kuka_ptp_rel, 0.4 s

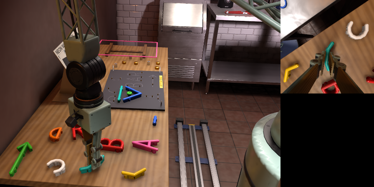R joints -21 59 126 -2 -5 -75, 573 209 32, 0 0 -100, 99 13 0, 12. Torso joints 319. Base. Camera -88 520 694, 70 -53 -48, -60 -80 2

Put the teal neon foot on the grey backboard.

PTP_REL {A1 0.00, A2 -1.65, A3 0.57, A4 -0.23, A5 1.09, A6 0.24}
GRIP(0.0)
